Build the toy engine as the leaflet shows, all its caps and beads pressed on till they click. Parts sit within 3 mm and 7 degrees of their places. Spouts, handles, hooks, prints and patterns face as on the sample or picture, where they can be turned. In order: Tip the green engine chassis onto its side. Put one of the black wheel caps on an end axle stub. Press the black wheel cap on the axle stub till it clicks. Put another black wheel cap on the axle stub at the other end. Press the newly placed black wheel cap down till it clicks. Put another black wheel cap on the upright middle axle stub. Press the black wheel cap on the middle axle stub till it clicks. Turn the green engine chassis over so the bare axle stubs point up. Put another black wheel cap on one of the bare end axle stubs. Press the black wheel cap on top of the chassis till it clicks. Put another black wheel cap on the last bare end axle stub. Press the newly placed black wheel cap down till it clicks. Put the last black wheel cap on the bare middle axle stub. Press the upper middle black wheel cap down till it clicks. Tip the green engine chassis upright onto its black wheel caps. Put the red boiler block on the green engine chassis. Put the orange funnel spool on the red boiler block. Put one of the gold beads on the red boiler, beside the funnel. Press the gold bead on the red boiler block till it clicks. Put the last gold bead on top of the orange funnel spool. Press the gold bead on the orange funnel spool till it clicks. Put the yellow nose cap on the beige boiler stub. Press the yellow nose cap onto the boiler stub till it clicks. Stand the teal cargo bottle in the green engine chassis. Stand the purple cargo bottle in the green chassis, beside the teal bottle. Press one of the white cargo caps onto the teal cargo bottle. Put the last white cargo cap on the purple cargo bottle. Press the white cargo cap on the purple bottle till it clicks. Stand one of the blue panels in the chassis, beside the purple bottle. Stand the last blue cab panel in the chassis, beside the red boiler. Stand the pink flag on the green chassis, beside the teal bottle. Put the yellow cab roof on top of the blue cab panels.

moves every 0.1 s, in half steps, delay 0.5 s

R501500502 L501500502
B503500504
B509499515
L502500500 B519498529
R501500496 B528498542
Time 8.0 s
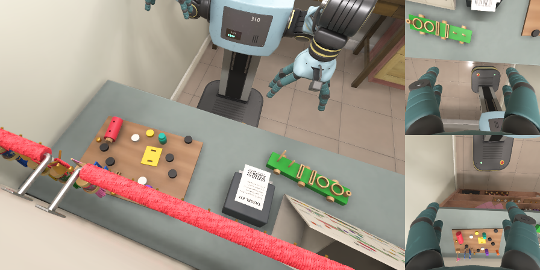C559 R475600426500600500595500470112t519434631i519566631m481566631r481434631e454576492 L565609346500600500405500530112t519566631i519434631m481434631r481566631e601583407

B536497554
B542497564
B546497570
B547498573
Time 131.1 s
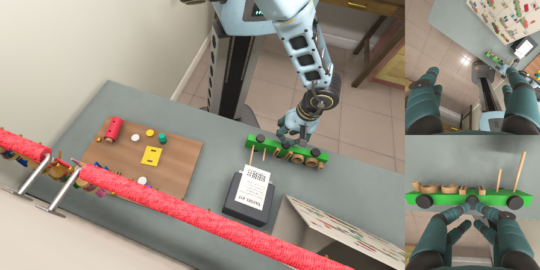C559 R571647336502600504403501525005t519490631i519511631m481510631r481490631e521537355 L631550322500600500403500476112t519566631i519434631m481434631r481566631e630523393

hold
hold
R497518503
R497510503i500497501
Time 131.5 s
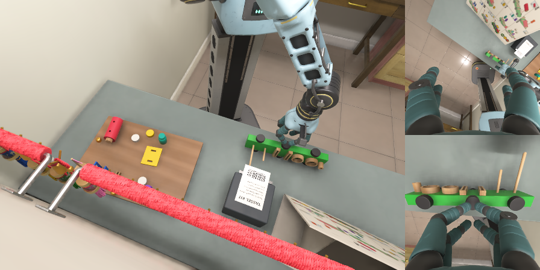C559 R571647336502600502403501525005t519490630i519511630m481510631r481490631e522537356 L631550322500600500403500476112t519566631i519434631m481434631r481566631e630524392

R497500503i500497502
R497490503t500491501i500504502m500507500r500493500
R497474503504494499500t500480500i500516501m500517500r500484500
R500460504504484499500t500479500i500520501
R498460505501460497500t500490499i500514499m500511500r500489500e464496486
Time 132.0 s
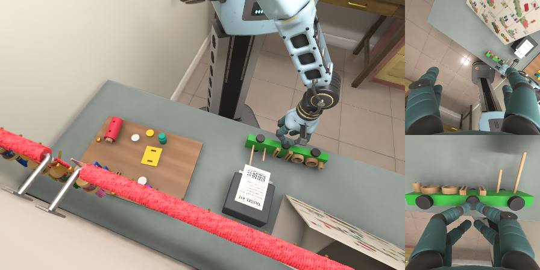C559 R571647336501600503403501525005t519490631i519511630m481510631r481490631e522537356 L631550322500600500403500476112t519566631i519434631m481434631r481566631e630524392

R497474503500438496500t500499500i500505499
R499488503499422496500t500503500e460526469
R498496501499416496500e461534466
R499498498499412496500
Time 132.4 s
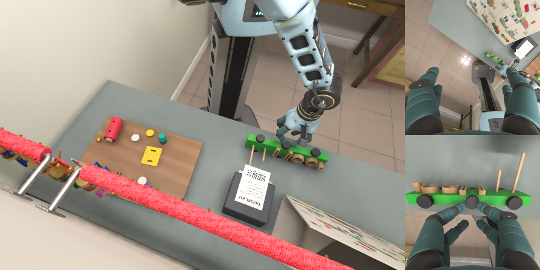C559 R571645336501600505403500522031t519474631i519521632m481521631r481479631e520536356 L631550321500600500403500476112t519566631i519434631m481434631r481566631e630524393

R498498501498412494500t500501500
R498498501498412494500e466536473
R499498503498412494500
R498500501498412494500
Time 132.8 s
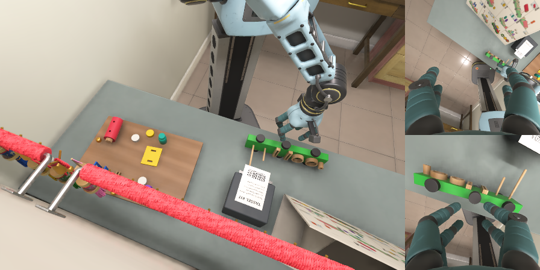C559 R571641337501600505401502486038t519473631i519527631m481526631r481474631e514538352 L631550322500600500403500476112t519566631i519434631m481434631r481566631e630524393

R498500501499412496500
R498500501499412496500
R498500501499412496500
R498500501498412494500e490520491
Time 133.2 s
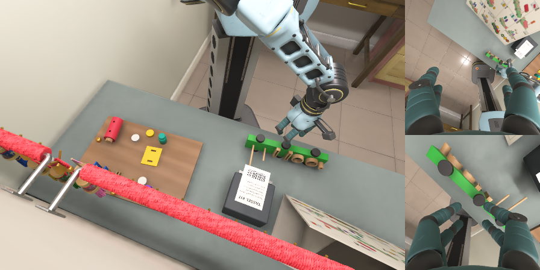C559 R571641337502600505419504441037t519474631i519527631m481526631r481474631e508543348 L631550322500600500403500476112t519566631i519434631m481434631r481566631e630523393

R499500503500410494500
R499500503499410496500
R498500501499410496500
R500498500499412496500e493518492
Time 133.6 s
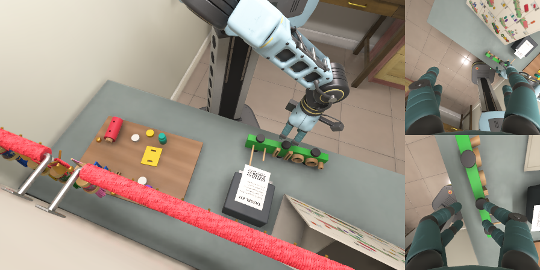C559 R571641336501600505456505410037t519474631i519527631m481526631r481474631e505547346 L631550322500600500403500476112t519566631i519434631m481434631r481566631e630523393

R498498501498412494500
R499498503498412494500
R499500503499412496500e491516495
R499500503499412496500
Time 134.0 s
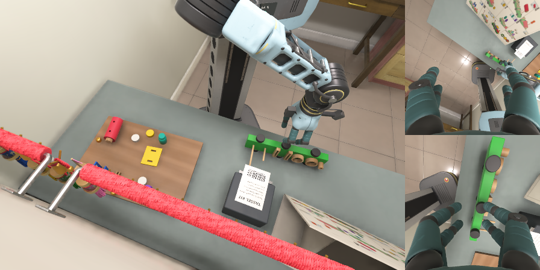C559 R571641337502600505503505400037t519474631i519527631m481526631r481474631e504550344 L631550322500600500403500476112t519566631i519434631m481434631r481566631e630524393

R498500501499410496500
R498500501499410496500e494514496
R498502501499412496500
R498506501499424496500
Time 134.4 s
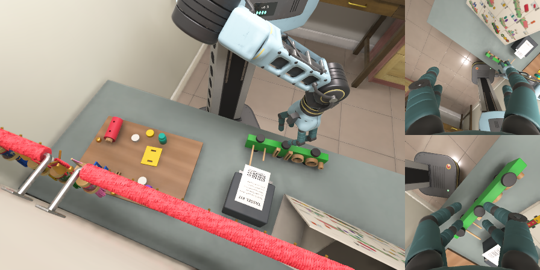C559 R571641336502600505549503413037t519474631i519527631m481526631r481474631e502552343 L631550322500600500403500476112t519566631i519434631m481434631r481566631e630523393

R499510503499438496500
R499508503499458498500
hold
hold
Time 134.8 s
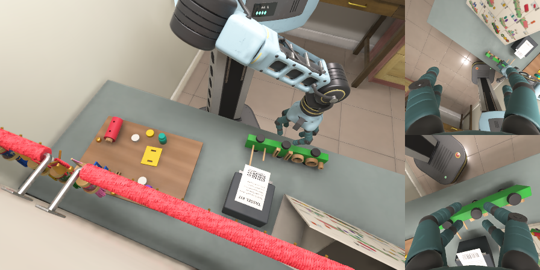C559 R571641336501600505584501446037t519474631i519527631m481526631r481474631e501555343 L631550322500600500403500476112t519566631i519434631m481434631r481566631e630523393

hold
hold
hold
hold
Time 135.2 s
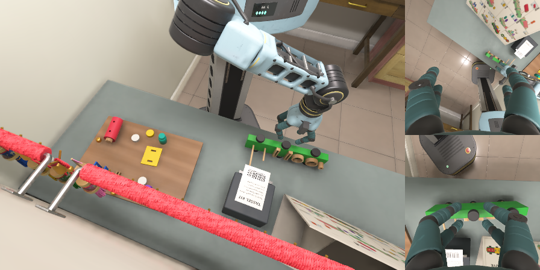C559 R571643336501600505596500472037t519474631i519527631m481526631r481474631e501557342 L631550322500600500403500476112t519566631i519434631m481434631r481566631e630523393

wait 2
R501514502
R501530502
R501540502
R500538500t500506500i500493500m500494500r500506500e510516498
R500528500t500503500i500497500m500498500r500502500
R498516501t500505499i500492498m500493499r500507499
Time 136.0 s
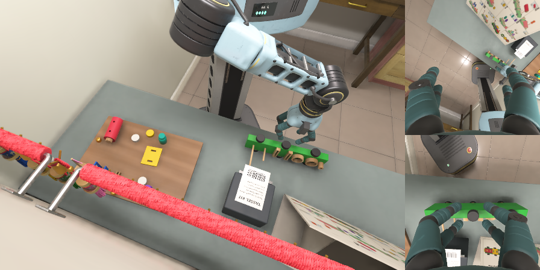C559 R571643336501600505596500473037t519474631i519527631m481526631r481474631e501557342 L631550322500600500403500476112t519566631i519434631m481434631r481566631e630523393

R499508503t500505500i500494500m500495500r500505500
R499504503t500505500
Rt500504500i500496500m500501500r500499500
Rt500501500i500499500m500499500r500502500
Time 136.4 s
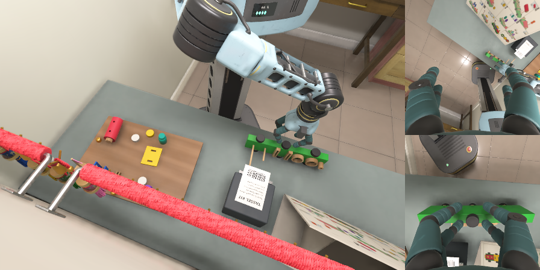C559 R571649336501600505596500473029t519477631i519523631m481523631r481477631e502560341 L631550321500600500403500476112t519566631i519434631m481434631r481566631e630523393

Rt500503499i500495498m500493498r500507498
Rt500504498i500493497m500491497r500509497
Rt500505498i500493497m500490497r500510497
Rt500503499
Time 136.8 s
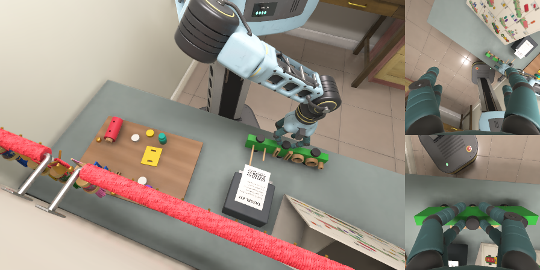C559 R571650336501600505596500473018t519483631i519517631m481521631r481479631e503560341 L631550322500600500403500476112t519566631i519434631m481434631r481566631e630523393

Ri500498500
Ri500499500
hold
hold
hold
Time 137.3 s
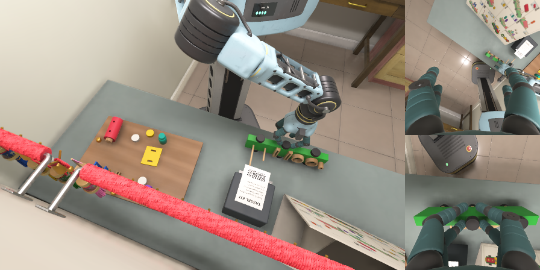C559 R571650336501600505596500473008t519487629i519511628m481519631r481480631e503560341 L631550322500600500403500476112t519566631i519434631m481434631r481566631e630523393

R501498514m500491498r500509498
R506498526501500497500t500499500m500492498r500508498
R511500543i500501500
R513506555
R515514561500500500500
R515524559m500492498
R508534538502498499500r500507498
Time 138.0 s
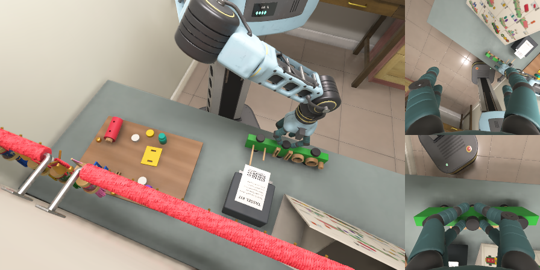C559 R572650337501600505596500473006t519487629i519510628m481520631r481480631e503560342 L631550321500600500403500476112t519566631i519434631m481434631r481566631e630523393

R499544513502496499500e514524499
R490546485502494499500i500500501e507528497
R483542468500492500500
R482540464
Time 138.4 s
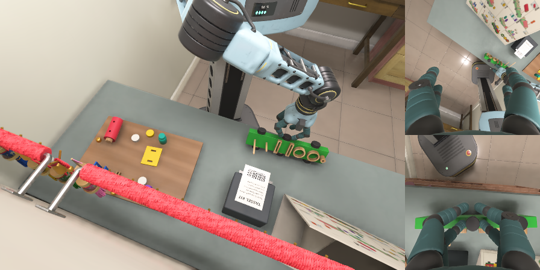C559 R574651346502600504596500473008t519487629i519511628m481520631r481481631e506560342 L631550322500600500403500476112t519566631i519434631m481434631r481566631e630523393

R482540464500494500500
R486538475
R492532486
R496522495
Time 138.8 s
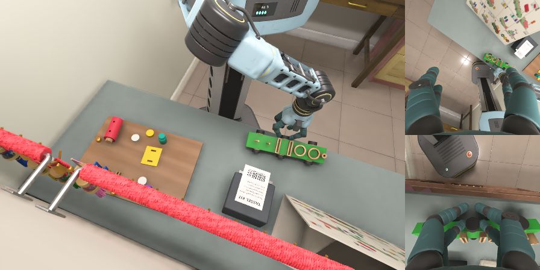C559 R574658346502600505597500475008t519487629i519511629m481520631r481481631e507563342 L631550321500600500403500476112t519566631i519434631m481434631r481566631e630524393

hold
hold
Rm500493498
R498502501500500500500
